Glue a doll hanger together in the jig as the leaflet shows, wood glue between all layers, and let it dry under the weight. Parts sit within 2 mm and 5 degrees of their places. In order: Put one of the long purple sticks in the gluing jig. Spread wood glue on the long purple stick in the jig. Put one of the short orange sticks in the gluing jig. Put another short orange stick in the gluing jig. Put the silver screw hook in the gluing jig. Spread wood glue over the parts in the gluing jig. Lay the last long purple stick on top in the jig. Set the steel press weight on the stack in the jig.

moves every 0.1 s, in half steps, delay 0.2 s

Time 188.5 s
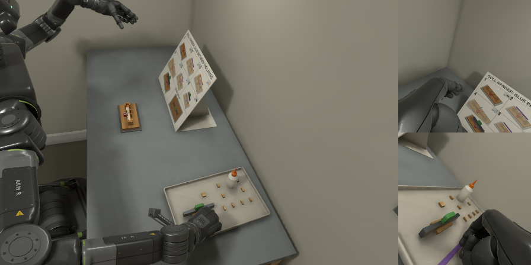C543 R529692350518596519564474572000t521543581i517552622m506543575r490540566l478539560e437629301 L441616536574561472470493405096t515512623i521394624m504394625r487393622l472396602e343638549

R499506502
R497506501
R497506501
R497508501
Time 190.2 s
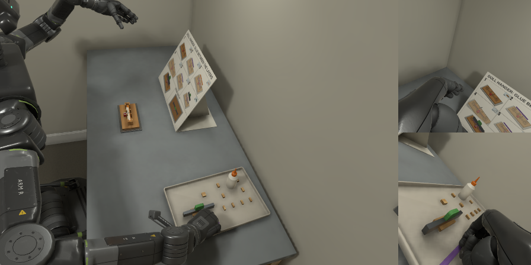C543 R530695351518596520564474572000t521543581i517551622m506543575r490540566l478539560e438629301 L441616536574561472470493405096t515512623i521394624m504394625r487393622l472396602e343638549

R518496529
R517496526
R519496527
R517498525
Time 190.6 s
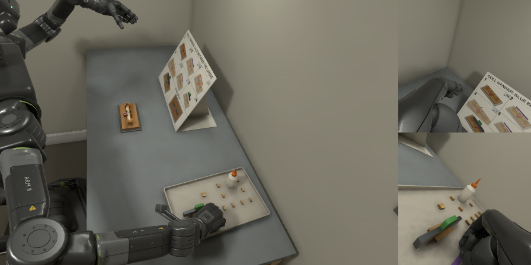C543 R534695356518596520564474572000t521543581i517551622m506543575r490540566l478539560e443628304 L441616536574561472470493405096t515512623i521394624m504394625r487393622l472396602e343638549

R511498518
R502494507
R497478501
R496466499
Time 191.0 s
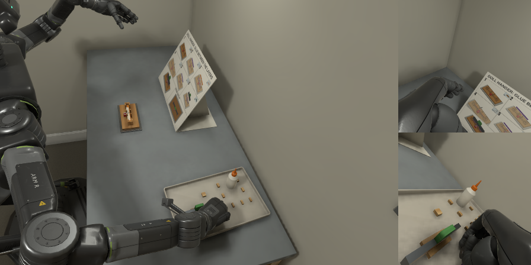C543 R537695360517597519564474572000t521543581i517551622m506543575r490540566l478539560e447627307 L441616536574561472470493405096t515512623i521394624m504394625r487393622l472396602e343638549

R498470499
hold
hold
hold
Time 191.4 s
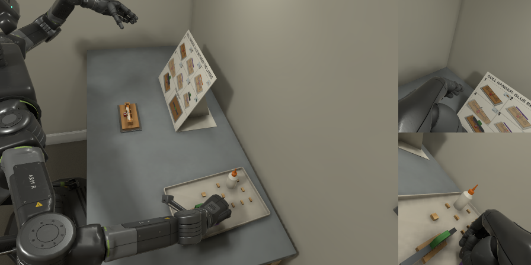C543 R537691360518596519564474572000t521543581i517551622m506543575r490540566l478539560e446627306 L441616536574561472470493405096t515512623i521394624m504394625r487393622l472396602e343638549

R497480501
R497462501
R496450499499498496500
R493452496497498489500
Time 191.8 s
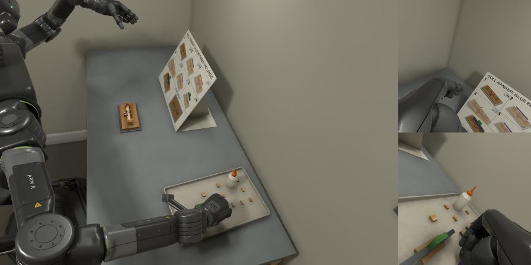C543 R537690360518596519564474572000t521543581i517551622m506543575r490540566l478539560e446627306 L441616536574561472470493405096t515512623i521394624m504394625r487393622l472396602e343638549

R487454489497500478500
R479460481497500472500e447510470
R471478467496500480500e446518472
R467498458497500495500
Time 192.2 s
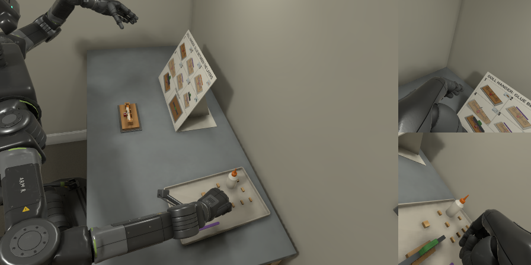C543 R536680359527595518561469573000t521543581i517551622m506543575r490540566l478539560e441627303 L441616536574561472470493405096t515512623i521394624m504394625r487393622l472396602e343638549

R472526462501500515500
R481544473504500527500
R494550486504500527500
R498546493503500518500
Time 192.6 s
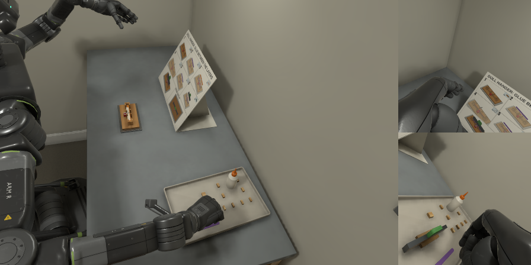C543 R531680352530594517560468573000t521543581i517551622m506543575r490540566l478539560e433630299 L441616536574561472470493405096t515512623i521394624m504394625r487393622l472396602e343638549

R499528497
hold
hold
hold
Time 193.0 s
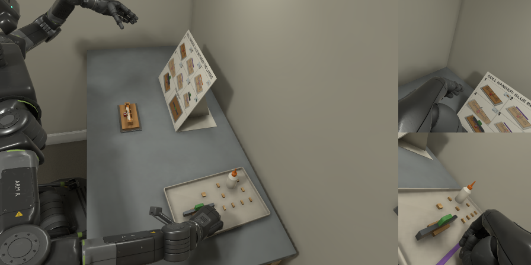C543 R530690350517597519564474572000t521543581i517551622m506543575r490540566l478539560e437629301 L441616536574561472470493405096t515512623i521394624m504394625r487393622l472396602e343638549

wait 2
R497498501
R497502501
R497506501
R497510501
R496510499
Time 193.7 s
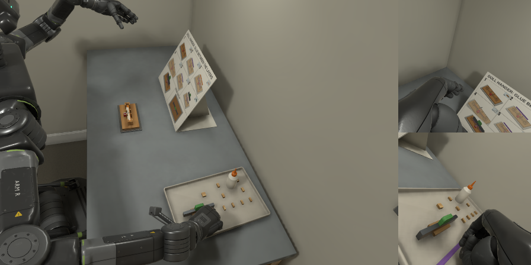C543 R530690350517597519564474572000t521543581i517551622m506543575r490540566l478539560e437629301 L441616536574561472470493405096t515512623i521394624m504394625r487393622l472396602e343638549

R496508499
R497506501
R499506502
R497508501
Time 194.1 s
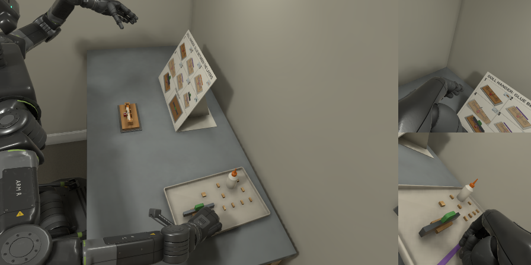C543 R529692350517597519564474572000t521543581i517551622m506543575r490540566l478539560e437629301 L441616536574561472470493405096t515512623i521394624m504394625r487393622l472396602e343638549

R498508499
R498508499
R499506502
R499506502
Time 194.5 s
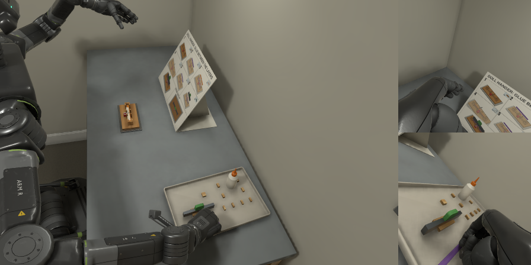C543 R529694350517597519564474572000t521543581i517551622m506543575r490540566l478539560e437629301 L441616536574561472470493405096t515512623i521394624m504394625r487393622l472396602e343638549

R497496501
hold
hold
hold
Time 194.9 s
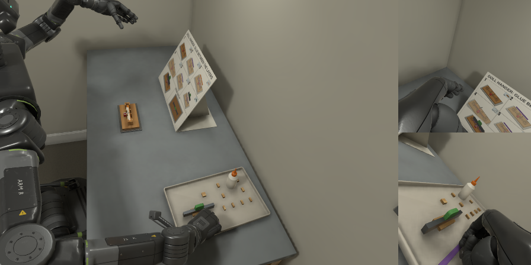C543 R529695350517597519564474572000t521543581i517551622m506543575r490540566l478539560e438629301 L441616536574561472470493405096t515512623i521394624m504394625r487393622l472396602e343638549

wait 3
R499500502
R507500511
R512498521
R519498527
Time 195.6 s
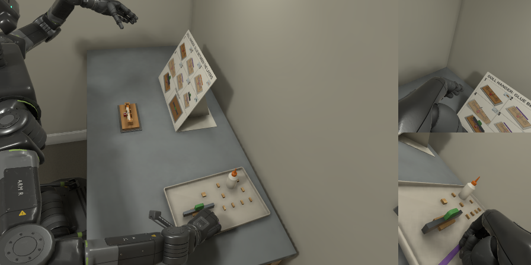C543 R529695350517597519564474572000t521543581i517551622m506543575r490540566l478539560e438629301 L441616536574561472470493405096t515512623i521394624m504394625r487393622l472396602e343638549

R519498527
R518498529
R517498526
R517496526
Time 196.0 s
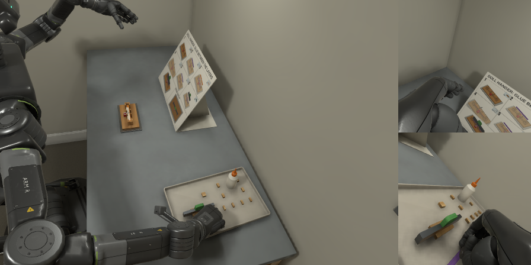C543 R532695354517597519564474572000t521543581i517551622m506543575r490540566l478539560e442628304 L441616536574561472470493405096t515512623i521394624m504394625r487393622l472396602e343638549

R517496525
R509496518
R503494509
R498480499
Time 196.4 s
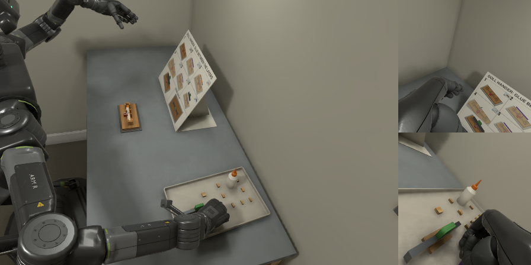C543 R537695359517597519564475572000t521543581i517551622m506543575r490540566l478539560e447628306 L441616536574561472470493405096t515512623i521394624m504394625r487393622l472396602e343638549

R498466499
R498470499
R497484501
hold
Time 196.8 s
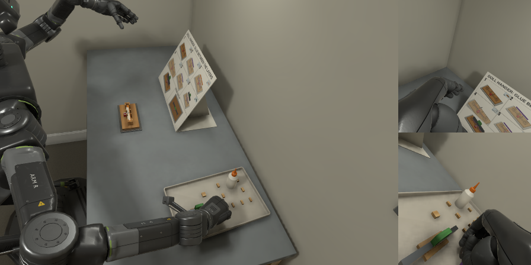C543 R537692360517597519564474572000t521543581i517551622m506543575r490540566l478539560e447627306 L441616536574561472470493405096t515512623i521394624m504394625r487393622l472396602e343638549

hold
hold
R495498496
R492498493
R490500491
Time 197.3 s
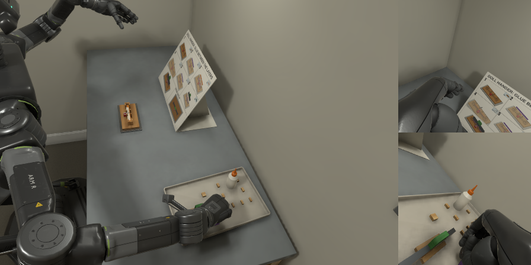C543 R537691360517597519564474572000t521543581i517551622m506543575r490540566l478539560e446627306 L441616536574561472470493405096t515512623i521394624m504394625r487393622l472396602e343638549

R490500491
R490500491
R492498491
R492498491
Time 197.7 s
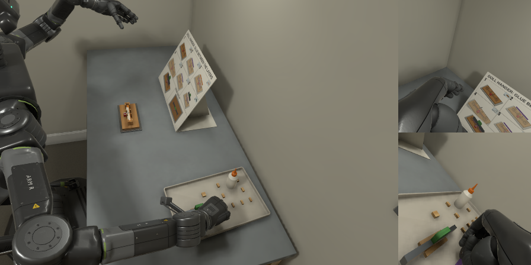C543 R536691358517597519564474572000t521543581i517551622m506543575r490540566l478539560e445628305 L441616536574561472470493405096t515512623i521394624m504394625r487393622l472396602e343638549

R492500491
R490500491
R491500489
R491498489
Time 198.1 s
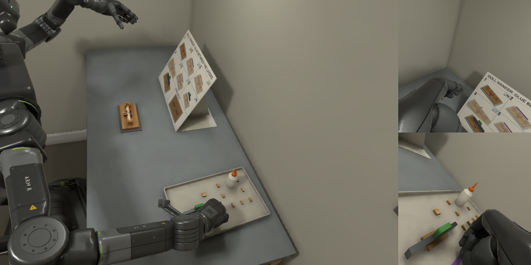C543 R535691356517597519564474572000t521543581i517551622m506543575r490540566l478539560e443628304 L441616536574561472470493405096t515512623i521394624m504394625r487393622l472396602e343638549

R490498491
R490500491
R492500491
R492500491
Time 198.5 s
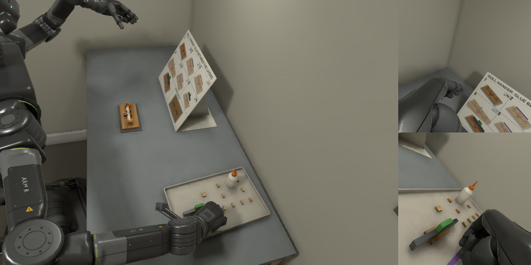C543 R533692354517597519564474572000t521543581i517551622m506543575r490540566l478539560e442628303 L441616536574561472470493405096t515512623i521394624m504394625r487393622l472396602e343638549

R490498491
R490500491
R492500491
R492500491
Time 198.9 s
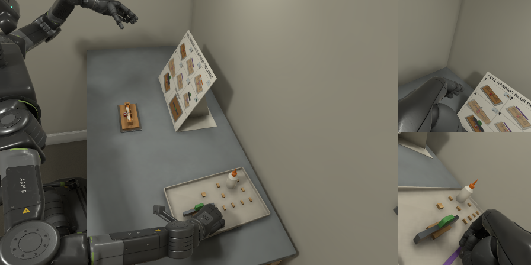C543 R532692352517597519564474572000t521543581i517551622m506543575r490540566l478539560e440628302 L441616536574561472470493405096t515512623i521394624m504394625r487393622l472396602e343638549

R490500491e492508493
R490502491e492508493
R492502491e493506496
R494502494e495502496
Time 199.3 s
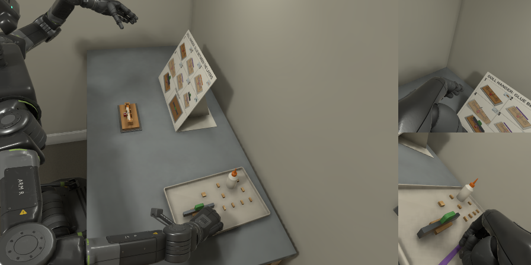C543 R531693351517597519564474572000t521543581i517551622m506543575r490540566l478539560e438629302 L441616536574561472470493405096t515512623i521394624m504394625r487393622l472396602e343638549

R496504494
R497506497
R498506499
R497506501
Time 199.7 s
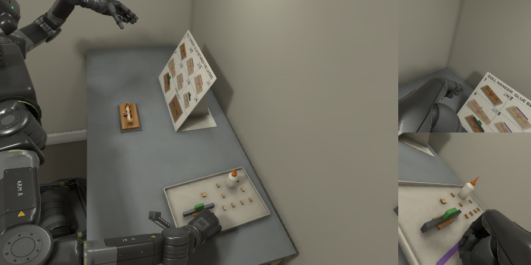C543 R529694349517597519564474572000t521543581i517551622m506543575r490540566l478539560e437630301 L441616536574561472470493405096t515512623i521394624m504394625r487393622l472396602e343639549

R499506502
R497498501
hold
Ri497500499
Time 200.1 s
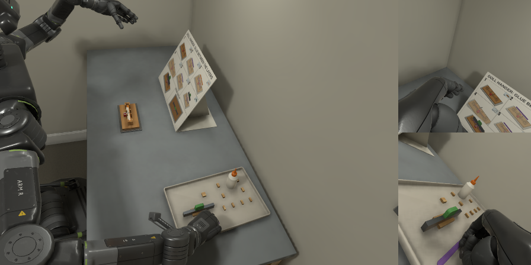C543 R530695349517597519564474572000t521543581i517551621m506543575r490540566l478539560e437630301 L441616536574561472470493405096t515512623i521394624m504394625r487393622l472396602e343639549

R500498500
Ri497499499
Ri497497499
Ri498495498
R497498501i498493497
R497500501i498493497
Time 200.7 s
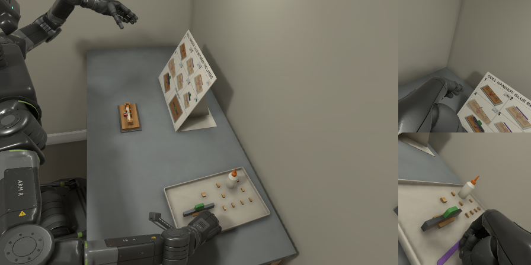C543 R529695349517597519564474572000t521543581i517551621m506543575r490540566l478539560e437630301 L441616536574561472470493405096t515512623i521394624m504394625r487393622l472396602e343639549

Ri496505502
R499500502i496504502
R503502503i496505502
R509502505
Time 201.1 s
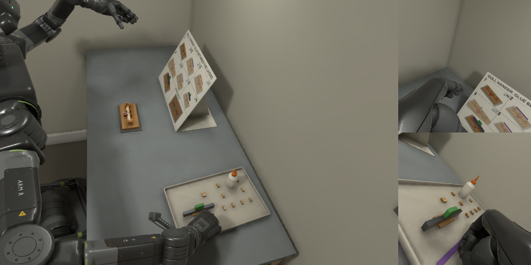C543 R529695349517597519564474572000t521543581i518545619m506543575r490540566l478539560e437630301 L441616536574561472470493405096t515512623i521394624m504394625r487393622l472396602e343639549

R513502511i497502500
R514500515i497500499
R513500519i497498499
R510500520i498496498
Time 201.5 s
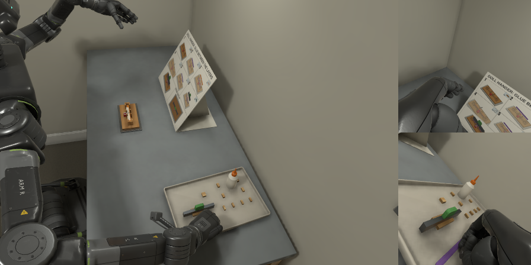C543 R531695350517597519564474572000t521543581i518547620m506543575r490540566l478539560e439629302 L441616536574561472470493405096t515512623i521394624m504394625r487393622l472396602e343639549

R510500522i499495498
R508498521i499496498
R507498523i500496499
R507498523i500496500
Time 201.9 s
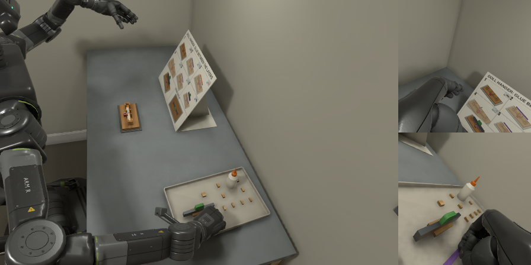C543 R533695353517597519564474572000t521543581i519543617m506543575r490540566l478539560e442629304 L441616536574561472470493405096t515512623i521394624m504394625r487393622l472396602e343639549

R508498521i497505506
R506498519i497507505
Ri497511507
Ri497511505
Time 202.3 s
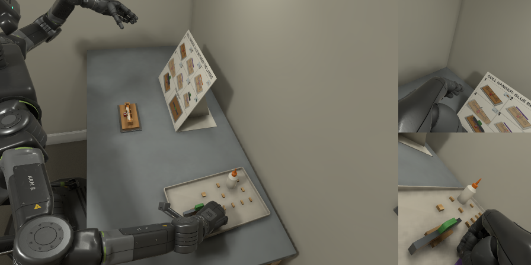C543 R535695357517597519564474572000t521543581i519538618m506543575r490540566l478539560e445628305 L441616536574561472470493405096t515512623i521394624m504394625r487393622l472396602e343639549

hold
Ri499506502
Ri499506502
Ri499506502
R500498500i499505502
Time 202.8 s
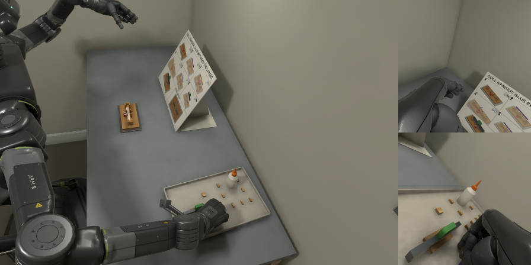C543 R536695359517597519564474572000t521543581i518546623m506543575r490540566l478539560e446628306 L441616536574561472470493405096t515512623i521394624m504394625r487393622l472396602e343639549

R500496500
R499492502
R497482501i501497499
R496472501
R498474499i500498500
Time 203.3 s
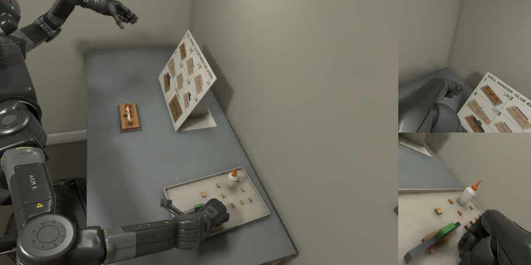C543 R536695359517597519564474572000t521543581i517551625m506543575r490540566l478539560e446628306 L441616536574561472470493405096t515512623i521394624m504394625r487393622l472396602e343639549

hold
hold
R497498501
hold
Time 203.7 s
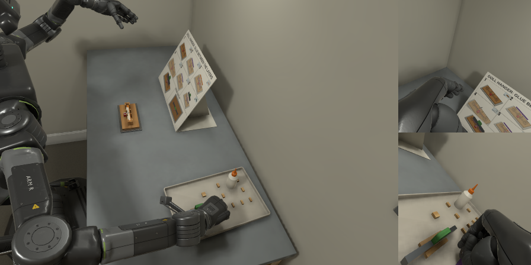C543 R536691359517597519564474572000t521543581i517548625m506543575r490540566l478539560e445628305 L441616536574561472470493405096t515512623i521394624m504394625r487393622l472396602e343639549

R494496498
R486494491
R472490483
R459488472
R448486466
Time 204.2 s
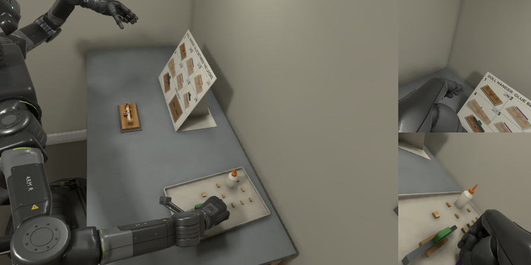C543 R535691358517597519564474572000t521543581i517548625m506543575r490540566l478539560e444628304 L441616536574561472470493405096t515512623i521394624m504394625r487393622l472396602e343639549

R443492463
R443498461e439512474
R443506461
R448510464
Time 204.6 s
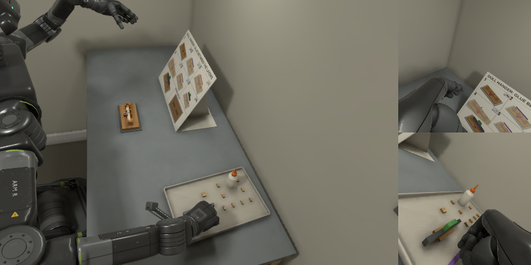C543 R526689352517597519564474572000t521543581i517548625m506543575r490540566l478539560e433629299 L441616536574561472470493405096t515512623i521394624m504394625r487393622l472396602e343639549

R457512471
R470508482
R485502493
R494500498
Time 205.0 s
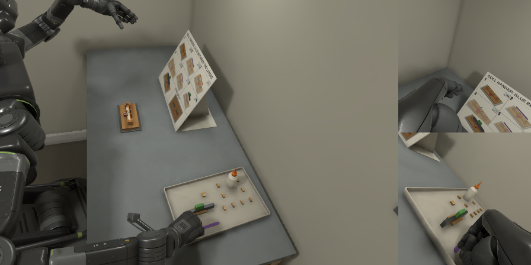C543 R516691345517597519564474572000t521543581i517548625m506543575r490540566l478539560e422631296 L441616536574561472470493405096t515512623i521394624m504394625r487393622l472396602e343638549

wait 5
R500496500
hold
hold
R499498502
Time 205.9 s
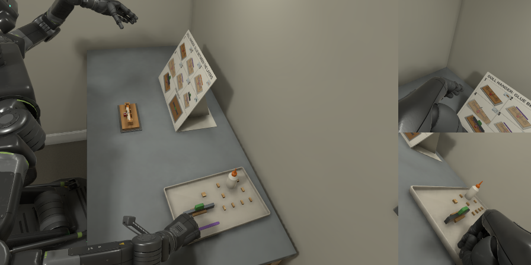C543 R514691343517597519564474572000t521543581i517548625m506543575r490540566l478539560e421631295 L441616536574561472470493405096t515512623i521394624m504394625r487393622l472396602e343638549

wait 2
R499502502
R497506501
R497508501
R497508501
R499506502
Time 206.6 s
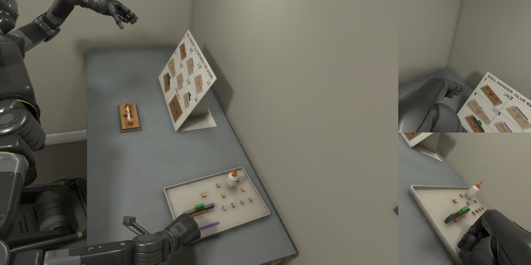C543 R514692344517597519564474572000t521543581i517548625m506543575r490540566l478539560e421631295 L441616536574561472470493405096t515512623i521394624m504394625r487393622l472396602e343638549

R499506502
R497506501
R497506501
R499506502
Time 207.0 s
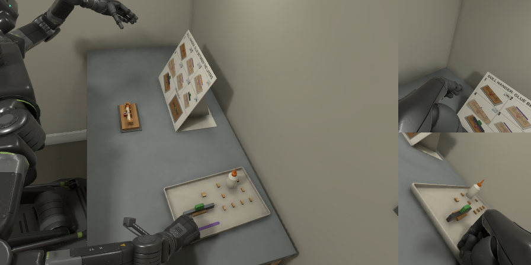C543 R514694344517597519564474572000t521543581i517548625m506543575r490540566l478539560e421631295 L441616536574561472470493405096t515512623i521394624m504394625r487393622l472396602e343638549

R499498502
hold
hold
hold
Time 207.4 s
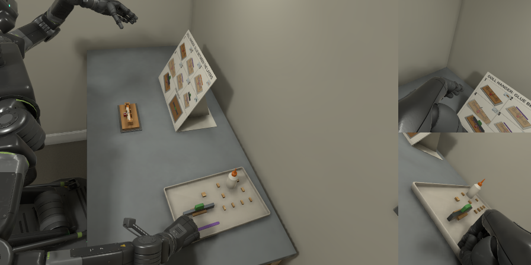C543 R514695344517597519564474572000t521543581i517548625m506543575r490540566l478539560e421631295 L441616536574561472470493405096t515512623i521394624m504394625r487393622l472396602e343638549

R498498499
hold
R500498500
R507498504i500499500
R517498507
R522498511
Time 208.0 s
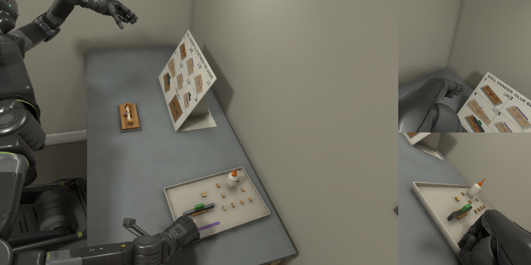C543 R514695344517597519564474572000t521543581i517548625m506543575r490540566l478539560e421631295 L441616536574561472470493405096t515512623i521394624m504394625r487393622l472396602e343638549

R522498509
R522496511
R522496509i500502501
R522498511
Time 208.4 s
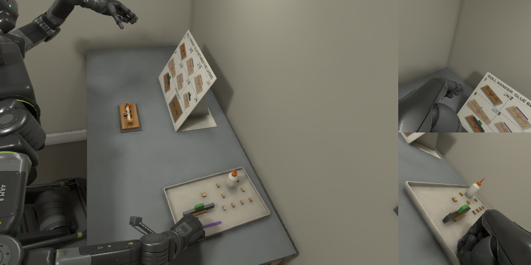C543 R518695345517597519564474572000t521543581i517546624m506543575r490540566l478539560e425631296 L441616536574561472470493405096t515512623i521394624m504394625r487393622l472396602e343638549

R522498509
R522498511
R522498509
hold
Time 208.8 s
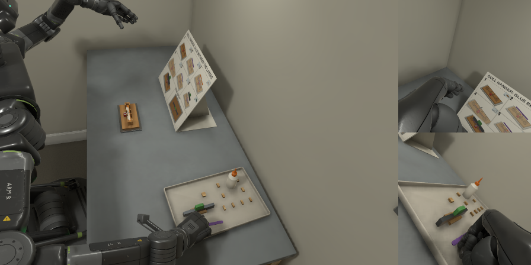C543 R523695347517597519564474572000t521543581i518548625m506543575r490540566l478539560e430630298 L441616536574561472470493405096t515512623i521394624m504394625r487393622l472396602e343638549

R506496502
R497484501i499500500
R496470501
R496472501
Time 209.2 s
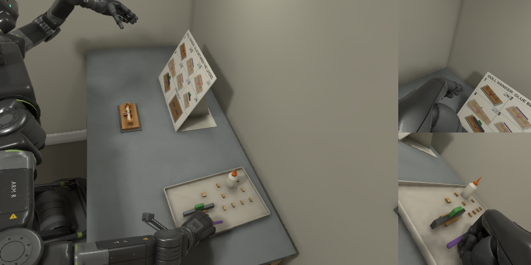C543 R525695348517597519564474572000t521543581i517548625m506543575r490540566l478539560e433630299 L441616536574561472470493405096t515512623i521394624m504394625r487393622l472396602e343638549

hold
R498496499
hold
hold
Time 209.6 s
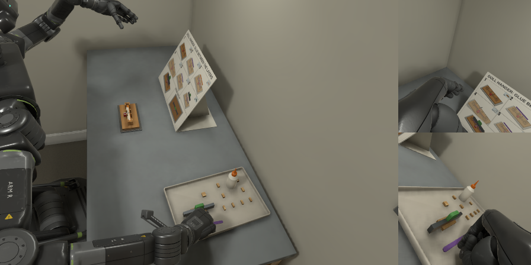C543 R525691348517597519564474572000t521543581i517548625m506543575r490540566l478539560e432629299 L441616536574561472470493405096t515512623i521394624m504394625r487393622l472396602e343638549

R499486502505506497500e489514496 Le511508504
R501476503512512495500
R501474503519520494500
R503474503524526491500
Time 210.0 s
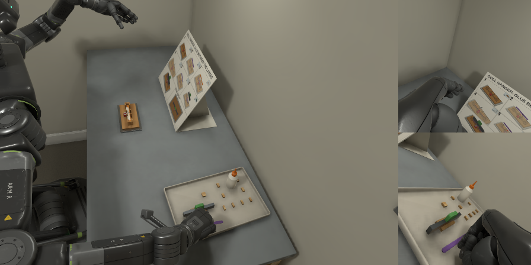C543 R525690348518596521566472570000t521543581i517548625m506543575r490540566l478539560e431630298 L441616536574561472470493405096t515512623i521394624m504394625r487393622l472396602e343638549

R503484503526530492500
R503488503526532492500
R505490504524532491500
R505492504523534493500
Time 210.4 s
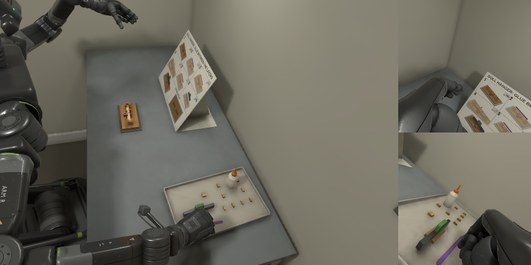C543 R526686349528591531575459552000t521543581i517548625m506543575r490540566l478539560e426632297 L441616536574561472470493405096t515512623i521394624m504394625r487393622l472396602e344639549

R507492504522534497500
R504494506520536498500
R506494506518536497500
R506494508517536499500
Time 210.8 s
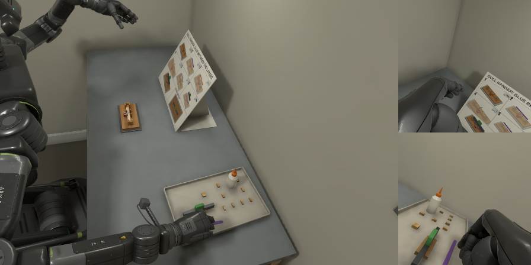C543 R528684349540584537582450526000t521543581i517548625m506543575r490540566l478539560e422633296 L441616536574561472470493405096t515512623i521394624m504394625r487393622l472396602e344639549

R506494506517538499500
R506496508516538501500
R506496508514538502500
R506494508513538504500
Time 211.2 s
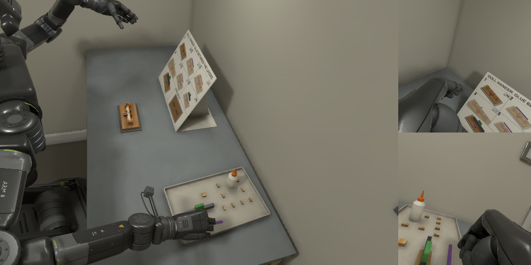C543 R530683350549580536585447502000t521543581i517548625m506543575r490540566l478539560e425626296 L441616536574561472470493405096t515512623i521394624m504394625r487393622l472396602e344639549

R506496508511540506500
R508498507510540507500
R508498507508540507500
R508498509506540508500
